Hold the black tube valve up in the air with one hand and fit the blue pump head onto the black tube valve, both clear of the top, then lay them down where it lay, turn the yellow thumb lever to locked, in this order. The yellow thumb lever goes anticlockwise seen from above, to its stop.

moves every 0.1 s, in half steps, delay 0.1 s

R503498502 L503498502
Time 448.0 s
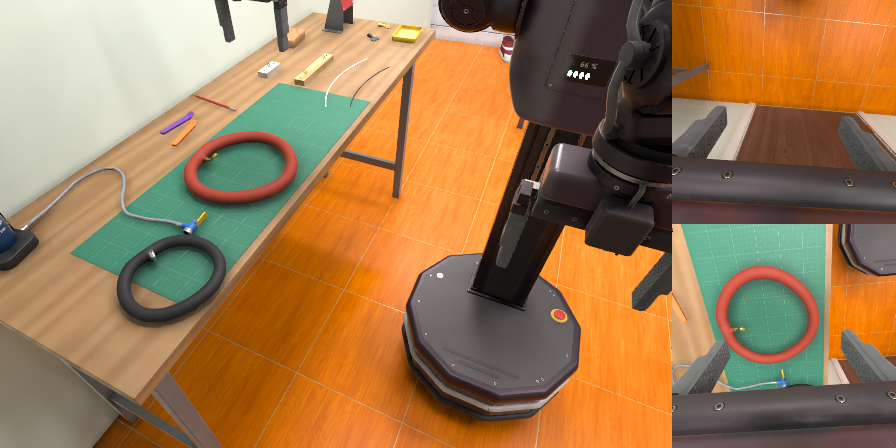C546 R461575445500600500590500456110e535480417 L554582310500600500590500456110e627509328

R503502502 L503502502
R503512499e497514501 L504512501e494516501
R503524499e498528499 L504526501e496530502
R503534499e498538499 L503536499e496540502
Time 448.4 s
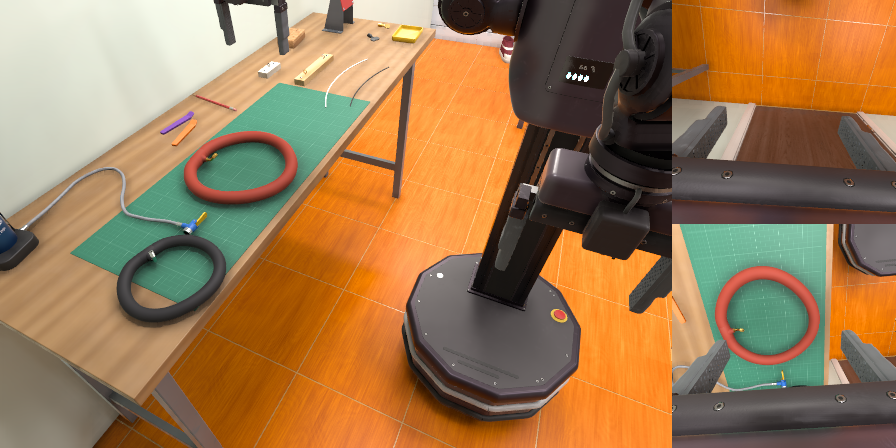C546 R461578445500600500590500456110e534481417 L554584310500600500590500456110e627510328

R502542501e494542498 L502544501e496544499
R503550502e491544499 L503550502e495548497
R503546502e494542498 L503544502e497546498
R504538501e498540499 L503540502e497542501
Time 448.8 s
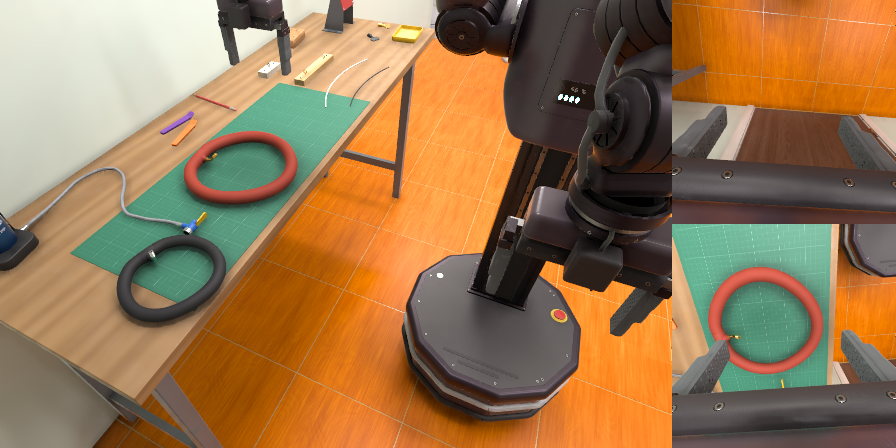C546 R461588445500600500590500456110e534490417 L554594310500600500590500456110e627519327

R504536501e498540499 L503538502e496540502
R503534502e497540501 L504536501e496540502
R502536501e497540501 L503536499e496540502
R502538501e497540501 L502538501e494542501
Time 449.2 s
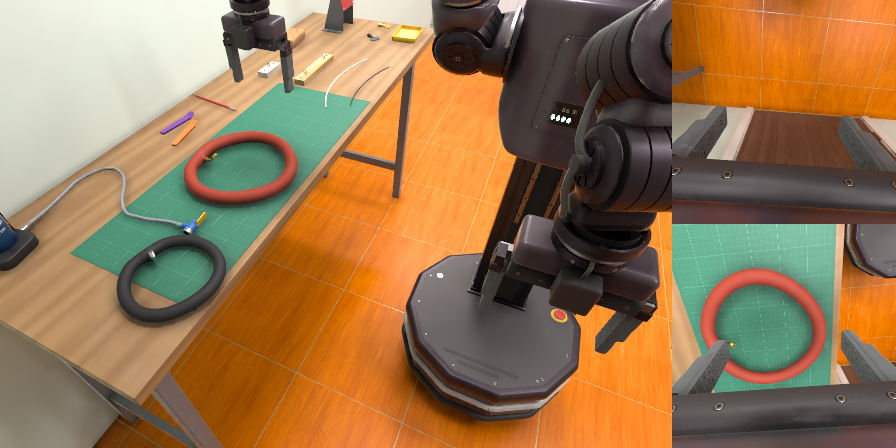C546 R461596445500600500590500456110e534499416 L554603310500600500590500456110e627528327

R502538501e497542501 L503538502e494542501
R502538501e498542499 L503540502e496542502
R504538501e498542499 L503540502e496542502
R504540501e498542499 L503540502e496544499
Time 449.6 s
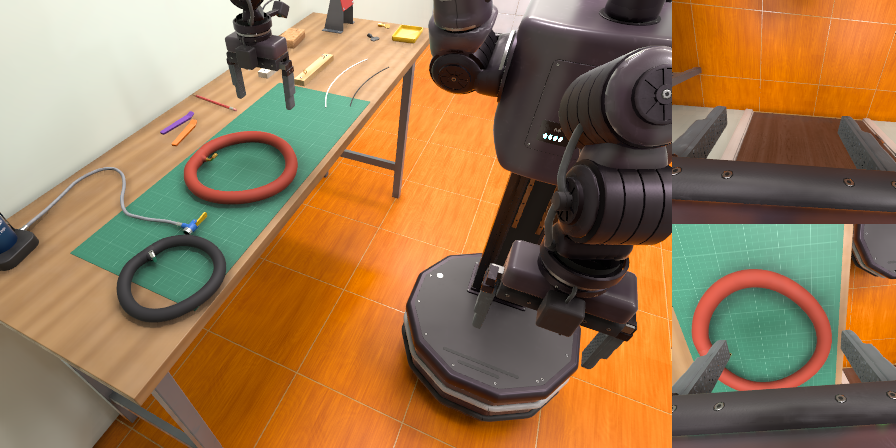C546 R461606445500600500590500456110e534508417 L554612310500600500590500456110e627537327

R502538501e497542501 L502538501e494542501
R502534501e498542499 L503534499e495540504
R502526501e504540501 L502526501e496536507
R504514501e503526502 L503514502e495524504
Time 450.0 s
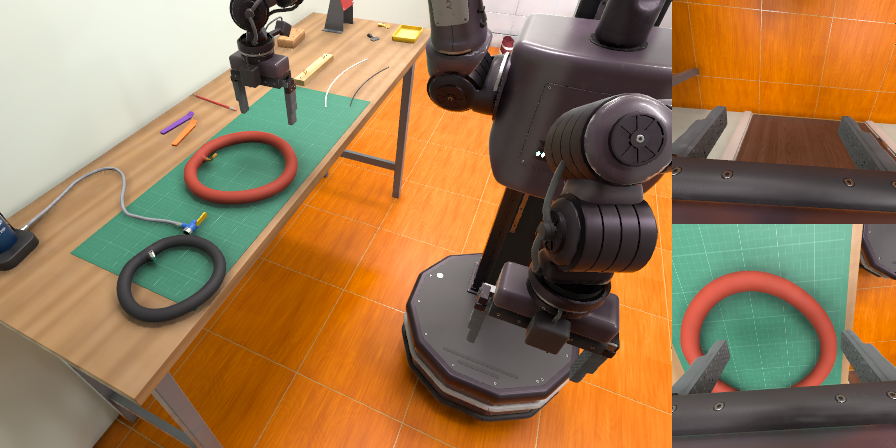C546 R461614445500600500590500456110e534517417 L554621310500600500590500456110e627546328

hold
hold
R502500501
hold
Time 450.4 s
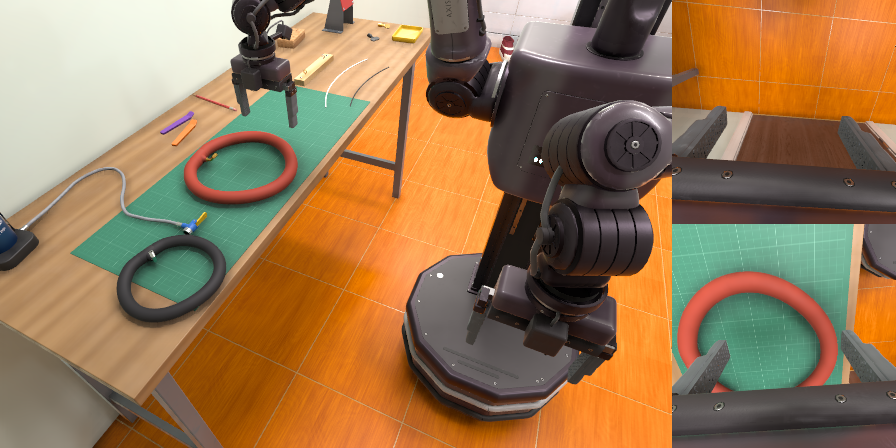C546 R461615445500600500590500456110e535520417 L554621310500600500590500456110e627549328

hold
R498500496501494503460 L498498503499514502460e500492507
R494500491501484506460e490510475 L493496510498530506460
R488502482505472508460e488516456 L485494519497552508460
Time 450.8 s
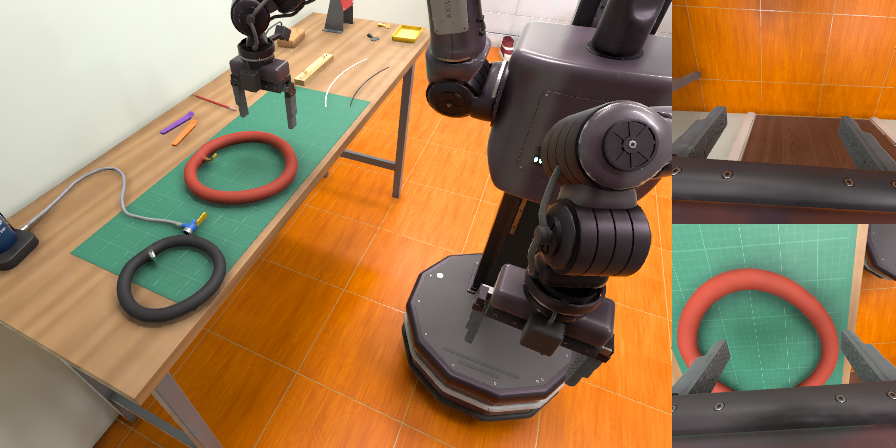C546 R460615444499600500591501459110e535520416 L553621311499600500586501449110e627548329

R481504474505464510460e492516457 L477494524497572512500
R478506469507458512460e496514462 L473492527496584514460
R476506467507454512460 L471490529493590514460
R476506467506454513474 L470490531490590515460
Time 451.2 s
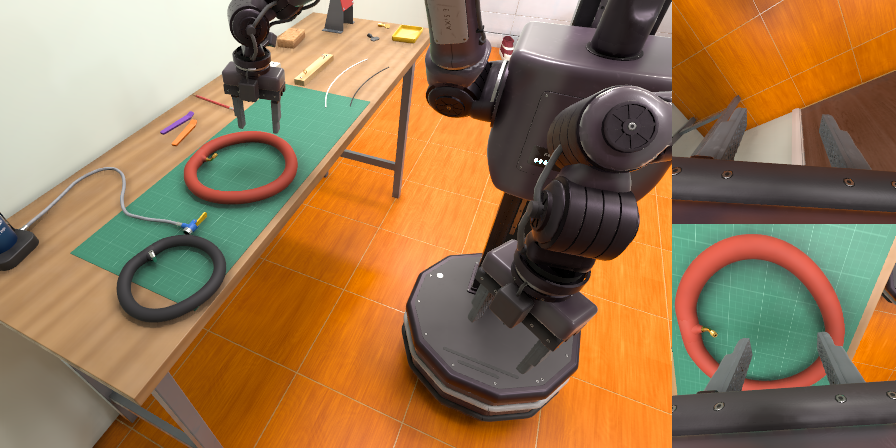C546 R455617438491599504599510487057e533523407 L548620316490599500545504411064e630545329

R476506467506454513500 L469492530489588517463e511488505
R476504467507454514500 L468492527488588518500e511488505
R474504466507456514500 L467492529487588520500e511492502
R475504465506456513500 L467492529483586522500e512494500
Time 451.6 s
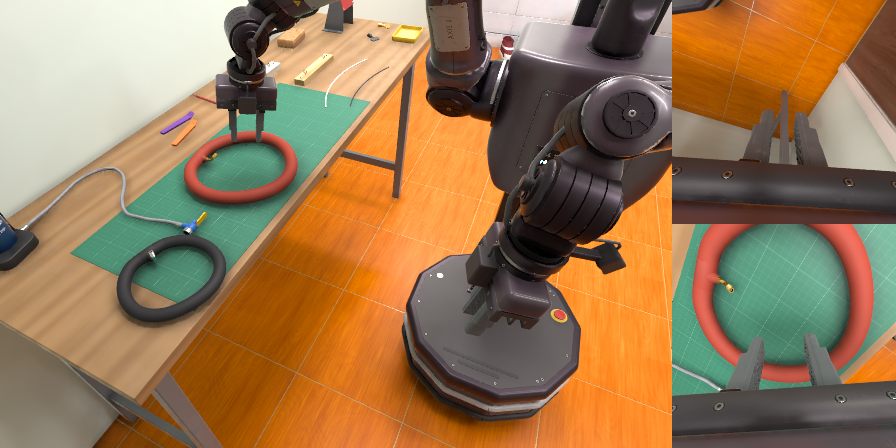C546 R449618430479598504595519523038e533526400 L540619322477597502478497403020e632543331

R475504465506454513500 L466492530480586523500e512494500
R477504466506454513500 L466490530478584526500e510496499
R477504466506454513500 L464490529477584528500e508498498
R477504466507454514500 L463492531473582530500e506498499
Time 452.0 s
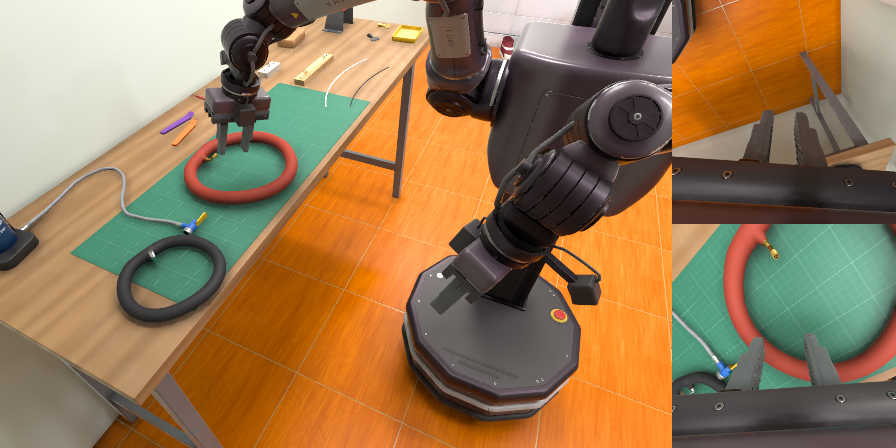C546 R443620422470595499579526556038e533529396 L532617329463593507426475438020e635541331

R475504465506454513500 L463490531469580532500
R475504465506456513500 L465490532466578533500
R478504464506456513500 L464490534463576535500
R478504464506454513500 L462488533460572539500
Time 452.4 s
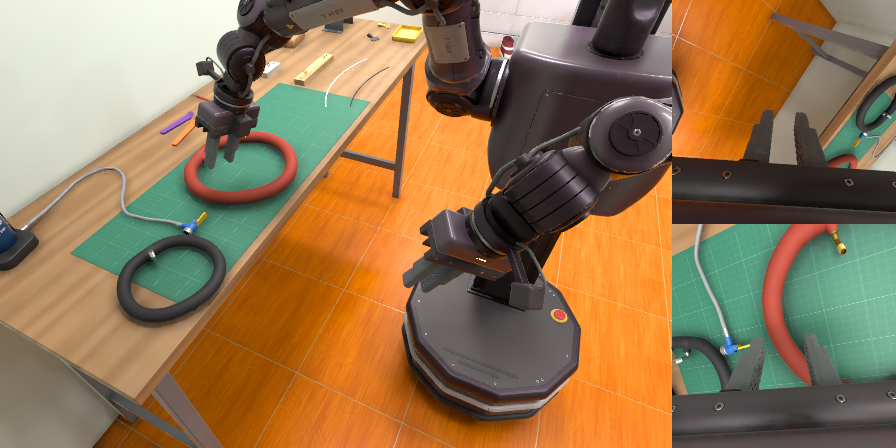C546 R437621414462592492552529580038e531532392 L523615336448584513415447500020e636540331

R478504464506454513500 L463488531459570540500e496500502
R478506464506454513500 L462488533454568541500
R479504462507454514500 L461486534450564544500
R478504464507456514500 L461486534449558545500
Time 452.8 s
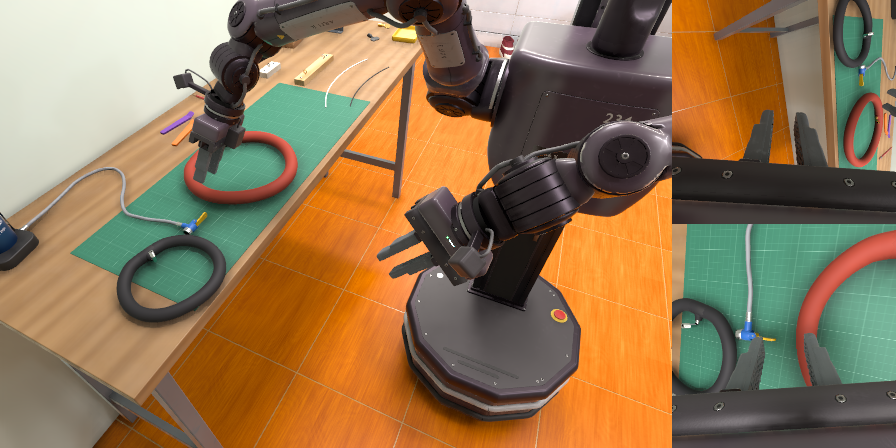C546 R432623406458589482517528595038e527535391 L514613343432571519450436559020e636540332

R478504464506456513500e475506512 L461486534445554548500
R480504465506454513500e474502519 L461486534442552548500
R481502464506454513500 L460486536439546549500
R481504464507454512500 L459486533436540551500e460502521
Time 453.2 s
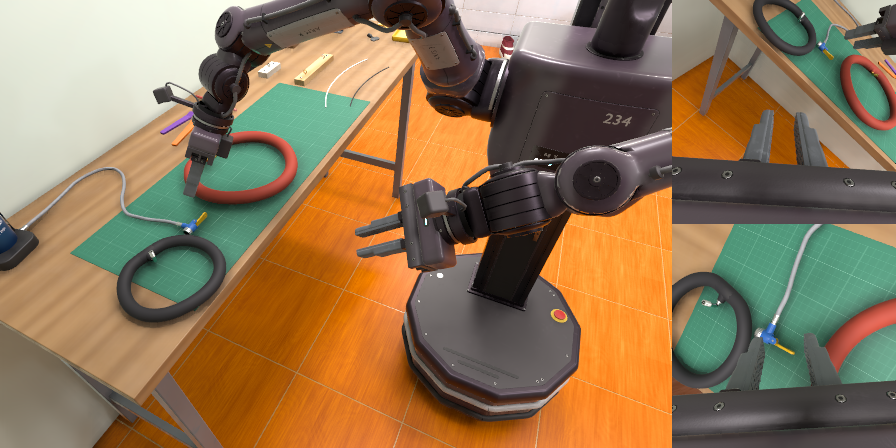C546 R427624398457585471481522596038e522536393 L504610350419553523501461592020e631540334

R479506462507454512500 L459486533433534552500e456508519
R481504464506454513500 L461484534432528549500e462526499
R482502465506454513500 L465486532437522545500e468536486
R484504463506456513500 L475486524453514536500e475536484
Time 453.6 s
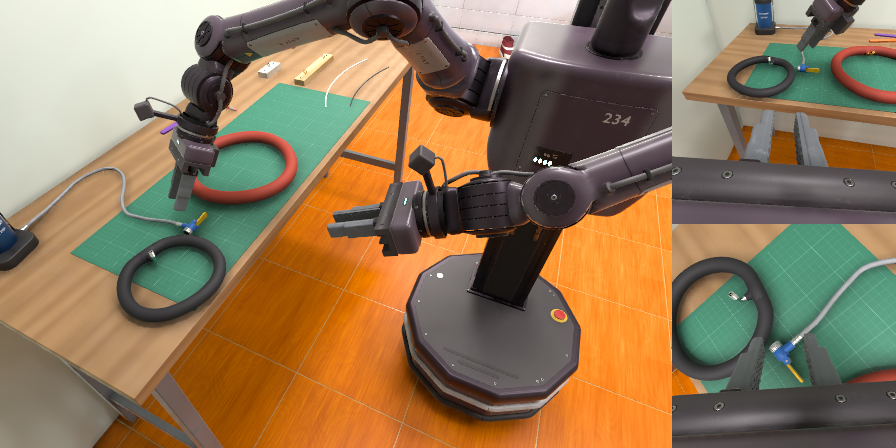C546 R422626389461584461447514583038e516540394 L495607358408532523530517594020e623542337

R481504464506456513500 L485492516469508522500e484530485
R481504466506456513500 L493494507483504511500e490520489
R486504470504460512500 L501496503495502504500e496510495
R491502477503470509500
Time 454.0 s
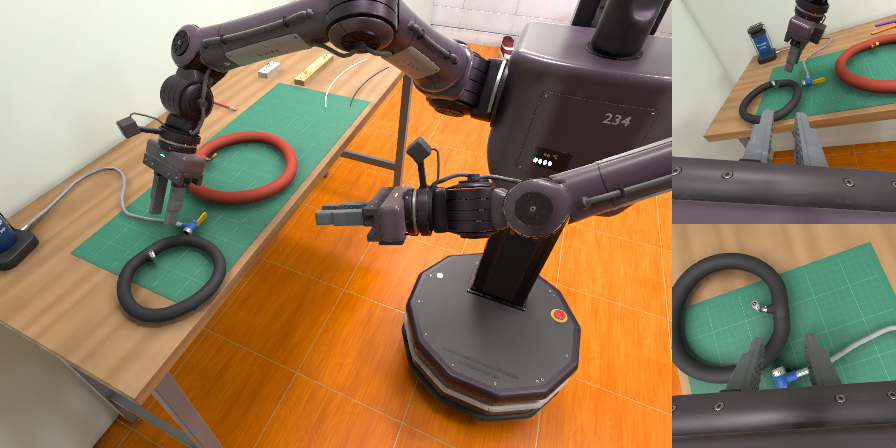C546 R417627381468582453421504561038e509545396 L491606360405523522530540586020e620547334

R495500485503480507500
hold
R501498498500498500500
R502496501
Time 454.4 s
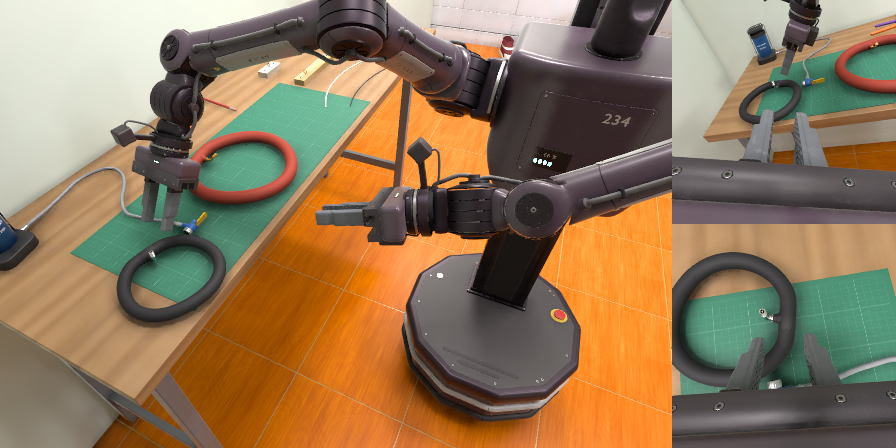C546 R416628378471582450414500550038e505548397 L491606360405523523531540586020e620547334

hold
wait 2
L503498502
R504496501
hold
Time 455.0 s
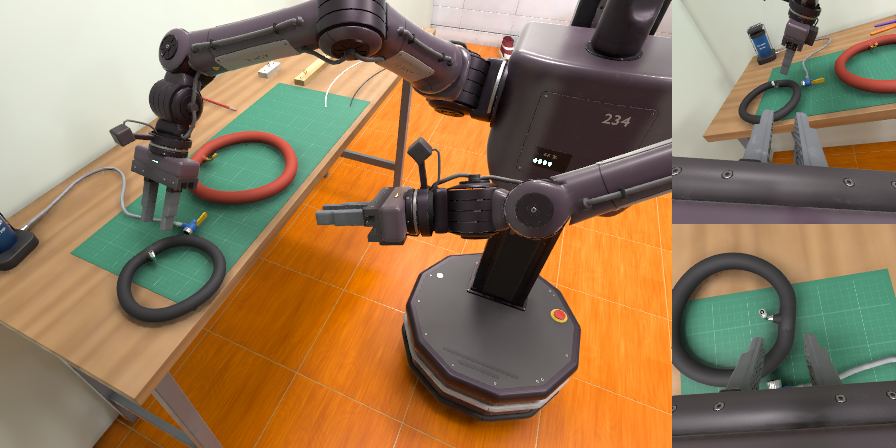C546 R416628378471582450414500550038e505548397 L491606360405523523531540586020e620547334

R503496502 L504496501
hold
hold
R501504498500504500500
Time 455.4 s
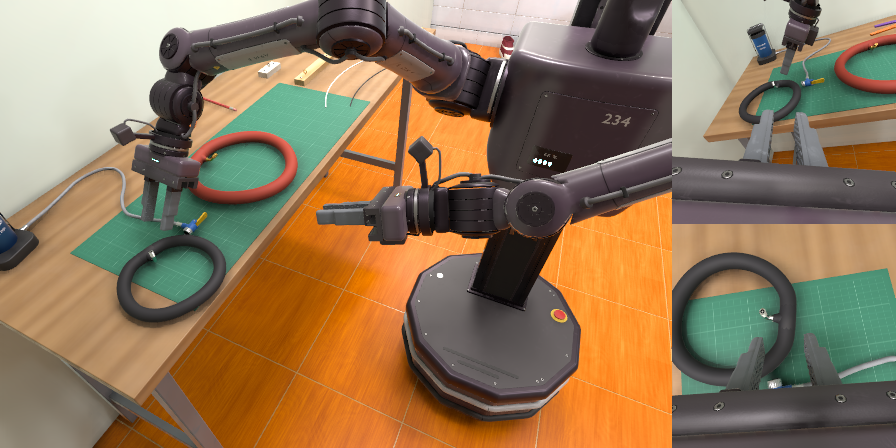C546 R416627378471582450414500550038e505548397 L492606360405523523531540586020e621547334

R499514497500508500500
R496522495500512500500
R493526493499512502500
R491528492
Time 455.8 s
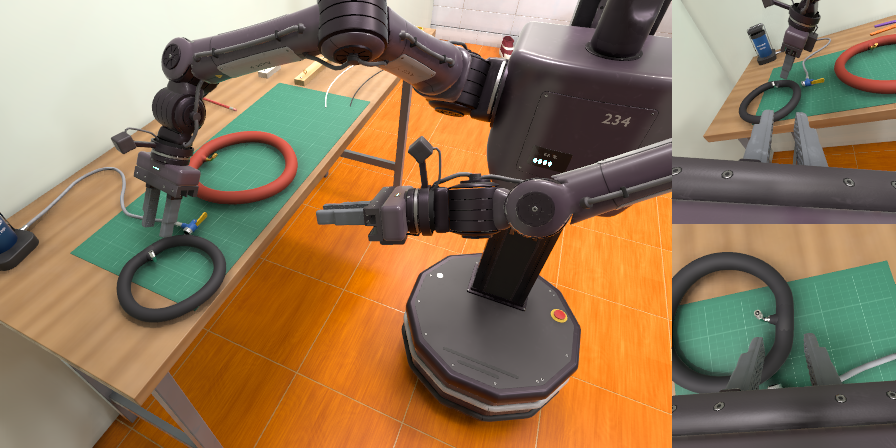C546 R415631377468582452417500556038e505549395 L492606360405523523531540586020e621547334

R494526491502504501500
R495522492
R497518491500500500500
R497514493
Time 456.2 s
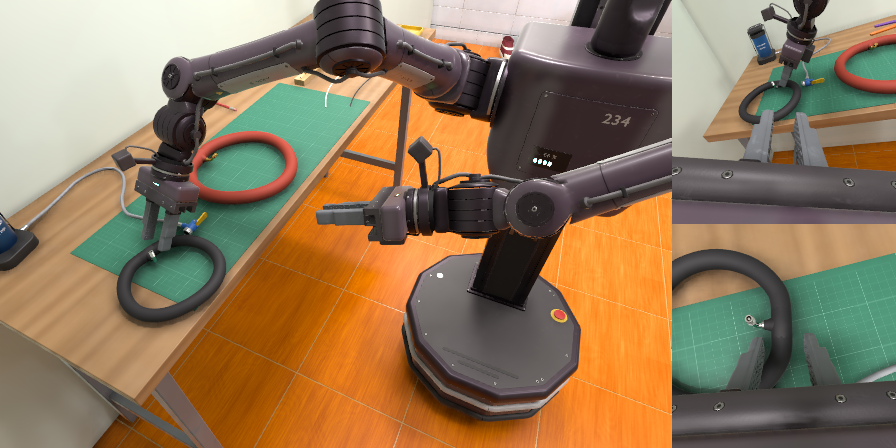C546 R413637375467582454419500558038e504552393 L492606360405523523531540586020e621547334

R499508497
hold
R503498499
R503498499500500500462
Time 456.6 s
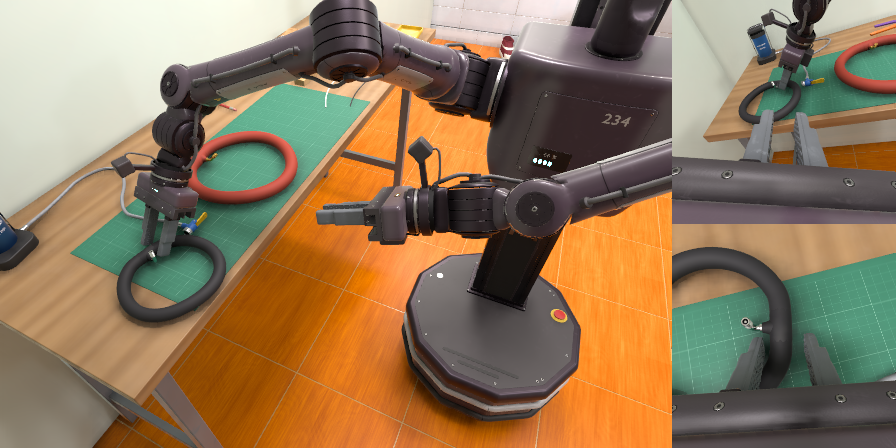C546 R412639374467582453419500558038e503554393 L492606360405523523531540586020e621547334

hold
hold
hold
hold
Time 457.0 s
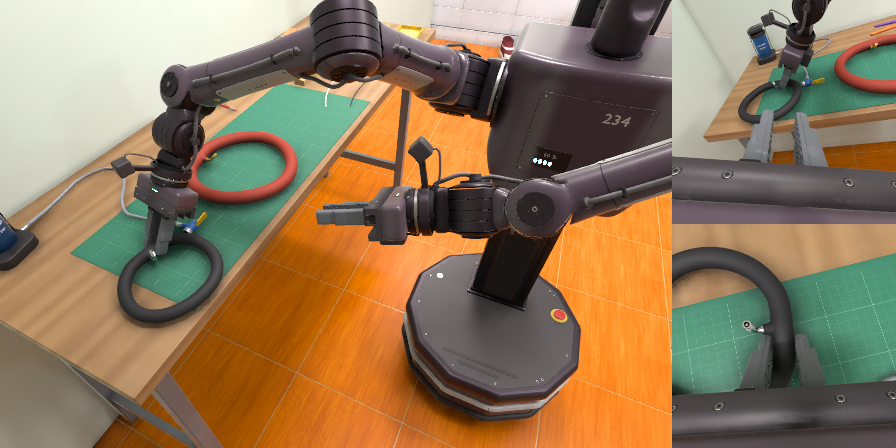C546 R412639374467582453419500558021e503554393 L492606360405523523531540586020e621547334

hold
hold
hold
hold
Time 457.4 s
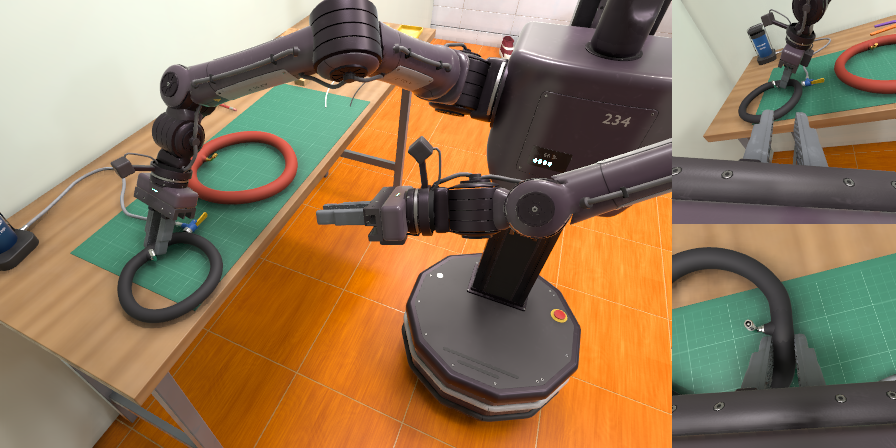C546 R412639374467582453419500558020e503554393 L492606360405523523531540586020e621547334

hold
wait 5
R503484502
R503468502
R503446499
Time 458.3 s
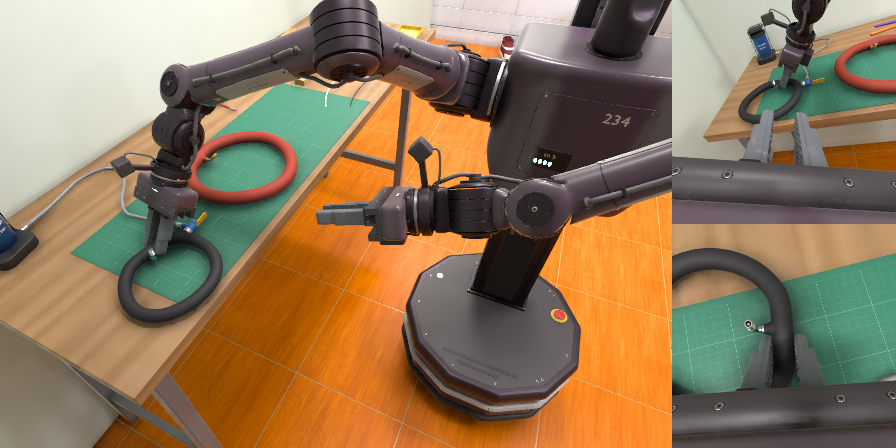C546 R412638374467582454419500558020e503554393 L492606360405523523531540586020e621547334

R504430501
R514426500499496504500
R527432499498492511500e531464501
R552448498498484518500
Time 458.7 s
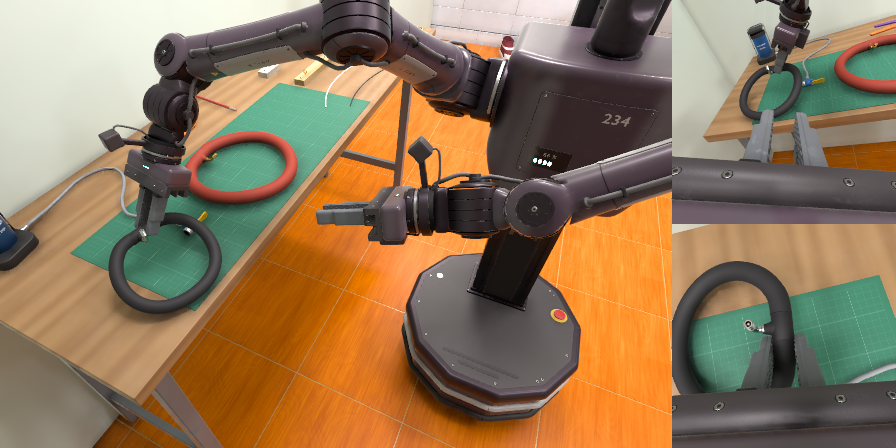C546 R413625374466582453418499557020e507548394 L492606360405523523531540586020e621547334

R573462498496476524500
R587472495495472530500
R596478496495470533500
R599480495495468533500e560476484
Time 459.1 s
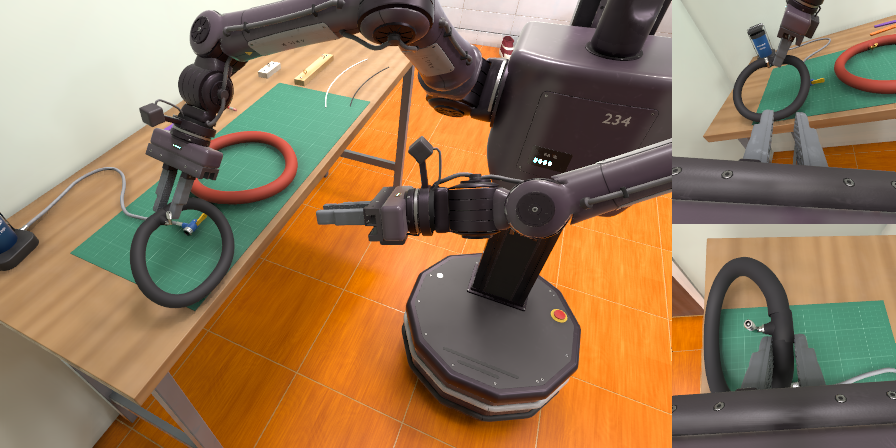C546 R428616373460573445411485544020e521540389 L492606360405523523531540586020e620547334

R599480495495468533500e554460516
R595482497496470531500e549448542
R589484496496472528500e540458538 L501500503
R567486496499478521500e525472531 L490504505
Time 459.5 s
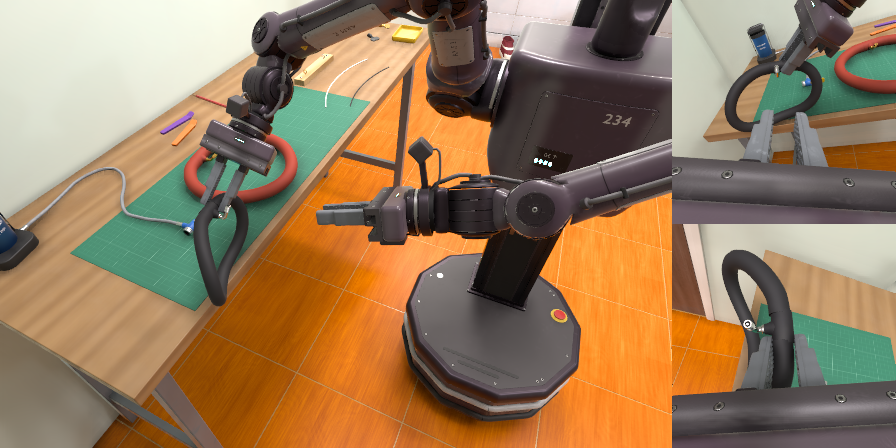C546 R449612372457560433410462524020e535531392 L492606360405523523531540586020e620547334

R544492495498484513500e515476531 L477508506e478526493
R523496498e505486522 L460512510e471542490
L448516514e461552494
L448512514e460556495
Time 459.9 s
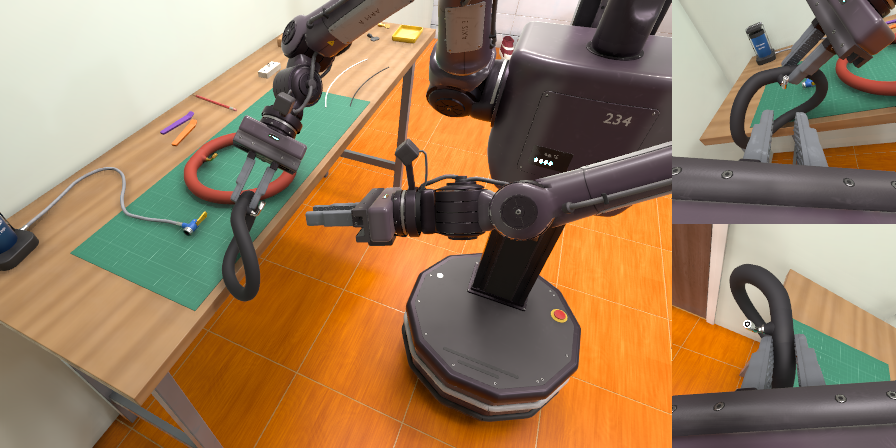C546 R459610372458554427413453514020e539526398 L486608362405523523531540586020e616552333

L455510514e465552499
L467506510e473540501
L481502507e483528501
L493500503
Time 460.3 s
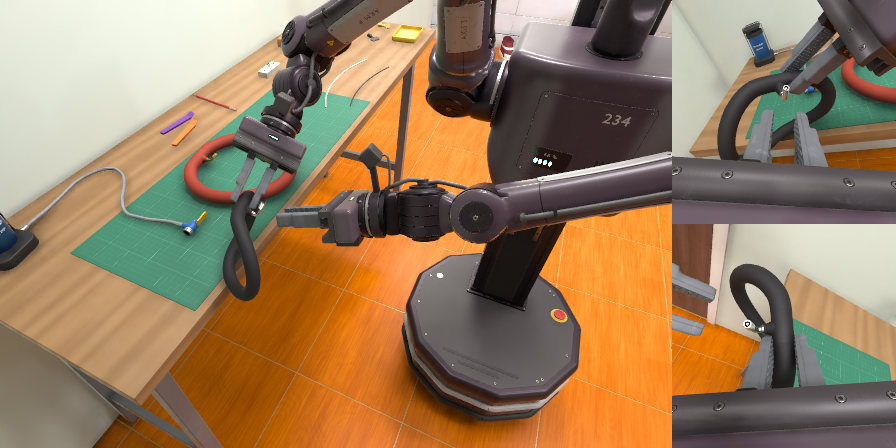C546 R459610372459555427413453514020e539526398 L475611364406523523531540586020e609563332

hold
hold
L496500502
L488502504498500499500e486520503
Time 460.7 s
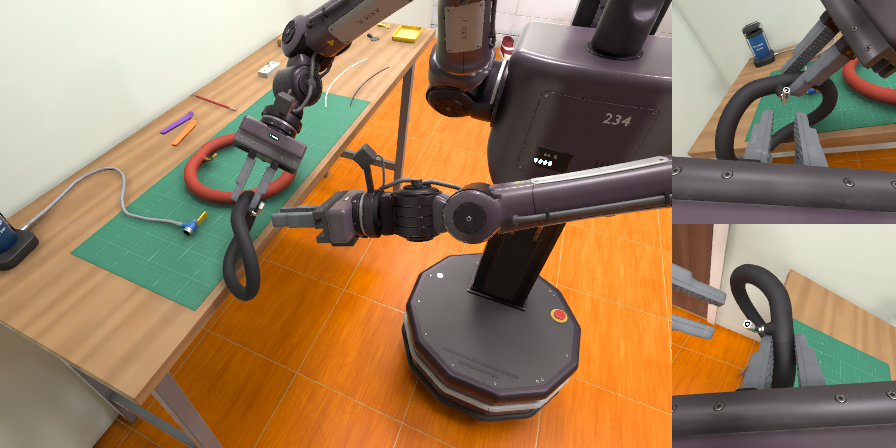C546 R459610372459555427413453514020e539526398 L474611365405523523531540586020e608564332

L480506506497498498500e484530502
L477506506
L478504507498500499500
L481502507e482524510
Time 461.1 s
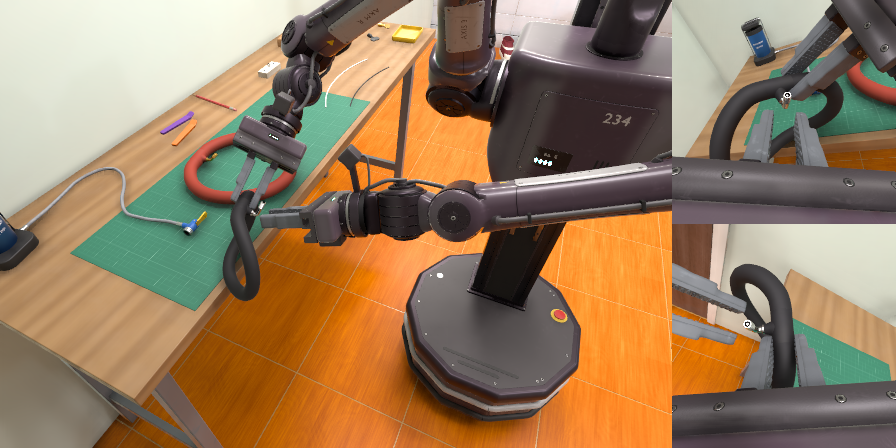C546 R459610372459555427413453514020e539526398 L469612366406525522531541586020e605569334

L485502505e485528505
L491502503e491522503
Le493512503
hold
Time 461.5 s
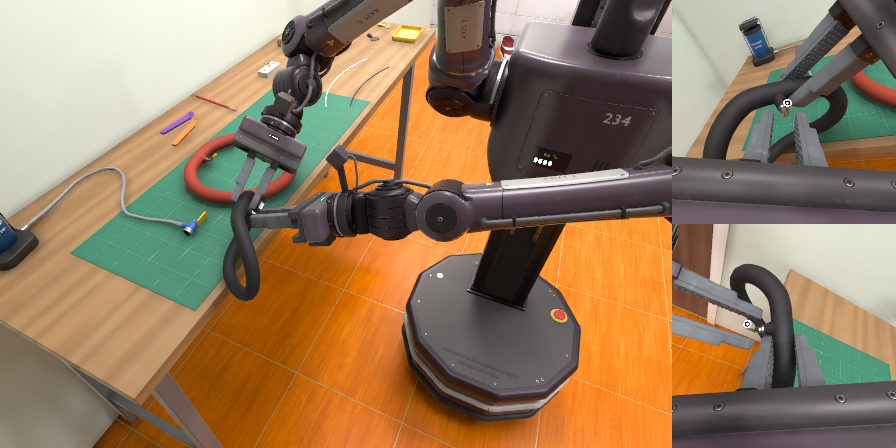C546 R459610372459555427413453514020e539526398 L465613366406525522531541586020e602573335

hold
L503498502499500502480
hold
hold
L503498499
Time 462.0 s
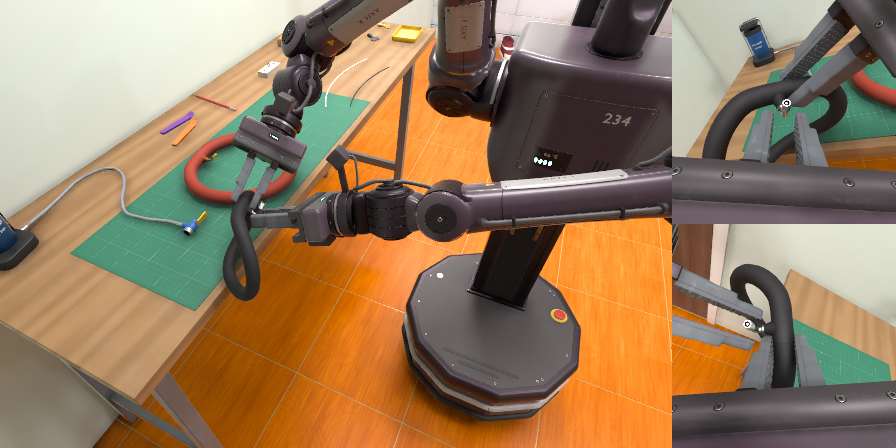C546 R459610372459555427413453514020e539526398 L465613367406525522531542586020e602573335

hold
hold
hold
hold
hold
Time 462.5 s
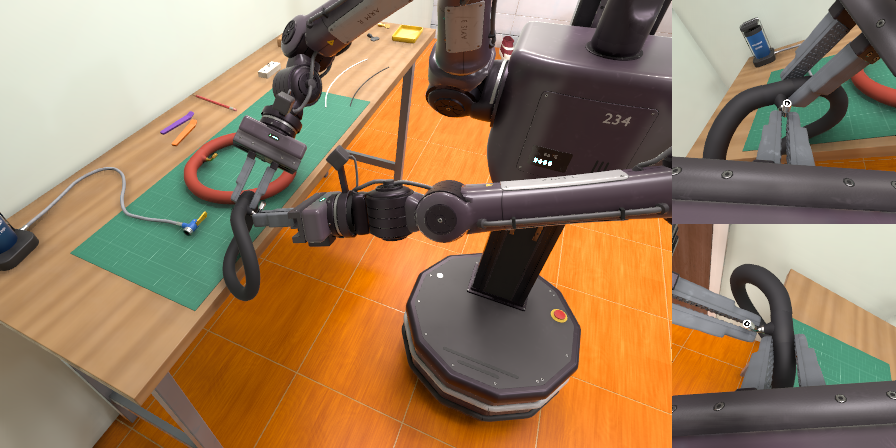C546 R459610372459555427413453514020e539526398 L465613366406525522530542586005e602573335

hold
R503498502501500503512
hold
hold
R503496499
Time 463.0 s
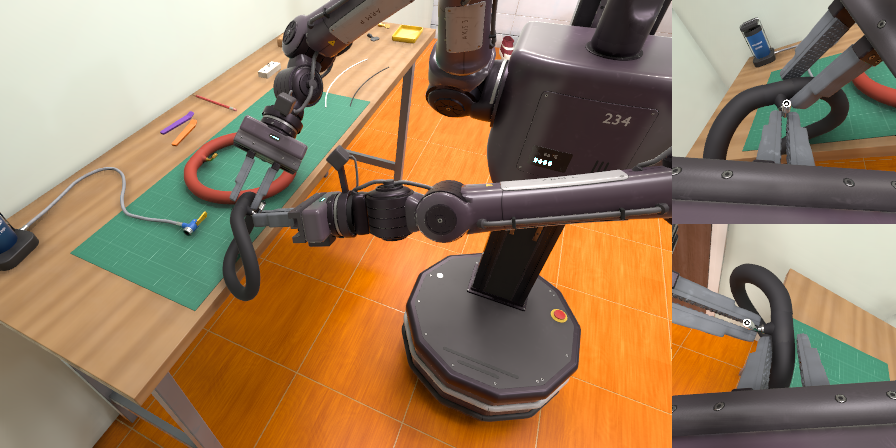C546 R459610372458555427413452514031e540526398 L465613367406525522531542586005e602573335

hold
hold
R506496506
R510490514
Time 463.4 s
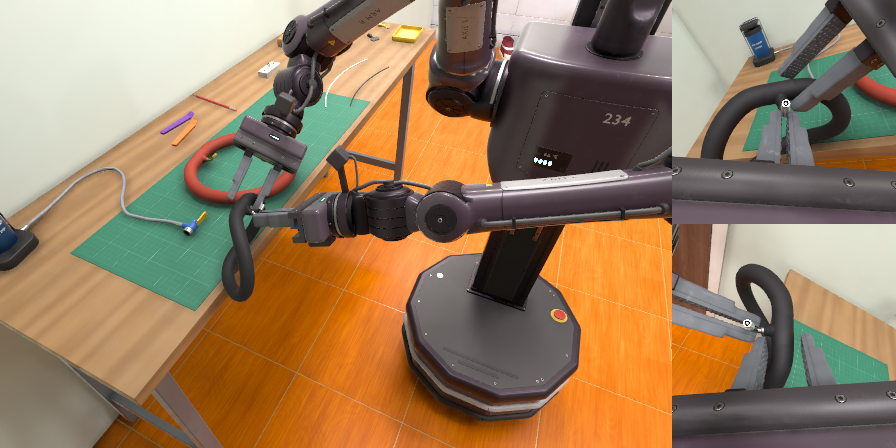C546 R459610372458555427413452514032e540526398 L465613366406525522531542586005e602573335

R515480524500498500500
R519472536503498499500
R517476533503498499500 Le499518494
R511488517 Le503538485
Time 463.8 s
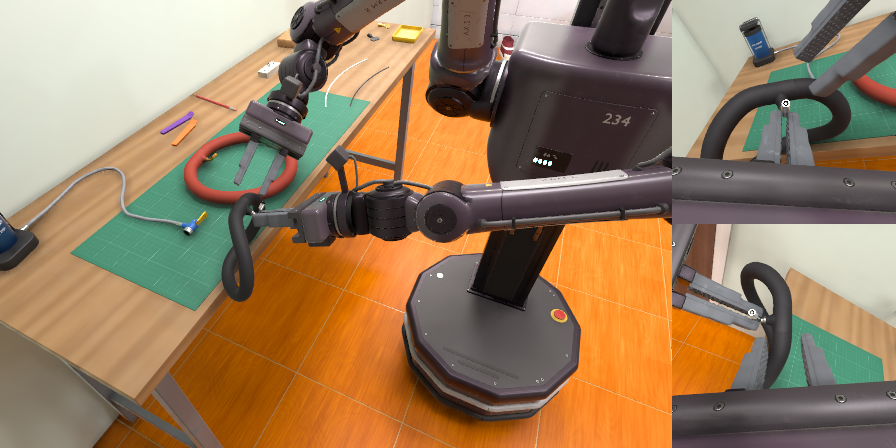C546 R462606378459555428413452513032e542524400 L465613367406525522531542585005e602573335

Le506554480
Le505566482
Le503564488
Re497502498 Le501562496
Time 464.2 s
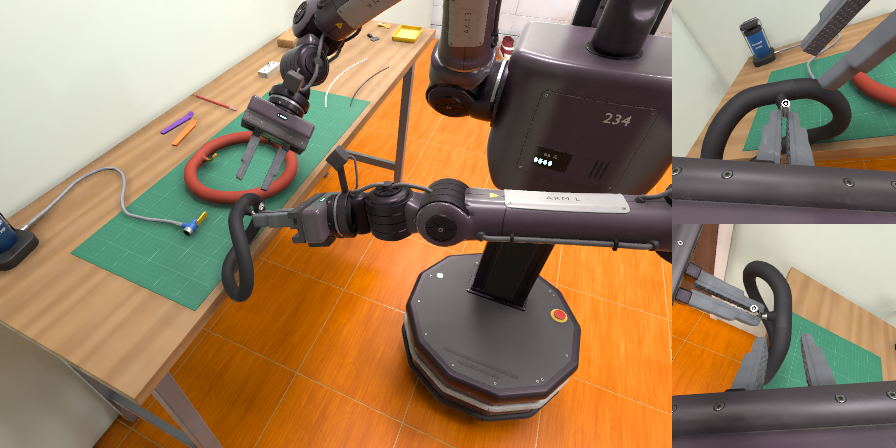C546 R462605379459556428413452512032e543523401 L465613366406525522531542586005e603584331

Le500562500
R501496503502498501490 Le499558504
R492496512510490499500 L502496497493498500500
R482498520522480500500e472502510 L501496496484496502500
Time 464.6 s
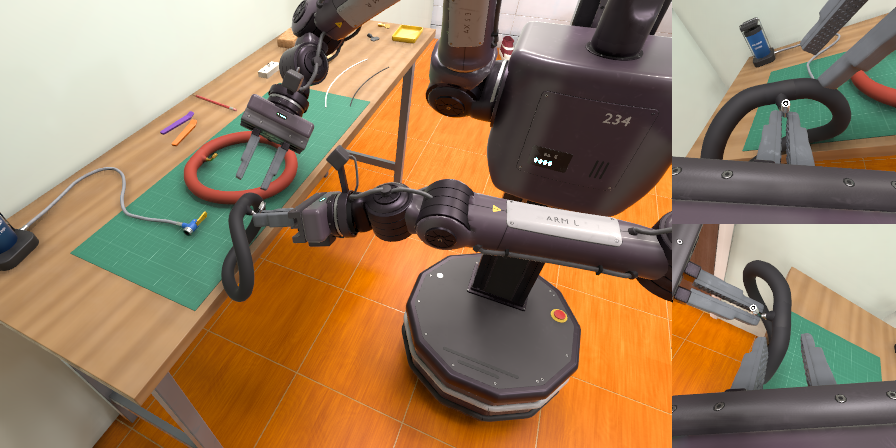C546 R462605379461557428413452510032e543523401 L465613366406525521531542585005e604597330

R468506520531472501500e463500524 L498494492473496504500
R457514515533468500500e452506519 L496494488465494506500
R453516510535466501500e441518502 L497492483460492507500
R451516509537466502500 L497492483457492508500
